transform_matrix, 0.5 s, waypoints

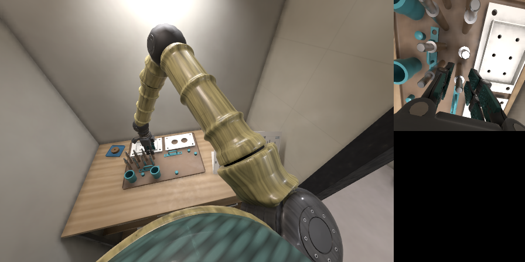R 772 -122 105, 0 -1 -100, 86 -50 0, 34. Base. Head -36 43. Camera 118 -48 829, 59 -42 -68, -58 -81 0
matrix: 0.502 0.865 -0.003 0.772 0.865 -0.502 -0.006 -0.122 -0.007 0.000 -1.000 0.105; gripper: 0.034
base: 0.000 0.000 0.000
head: -0.622 0.754

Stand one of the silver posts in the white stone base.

matrix: 0.493 0.870 0.004 0.772 0.870 -0.493 -0.006 -0.122 -0.003 0.006 -1.000 0.082
head: -0.620 0.753
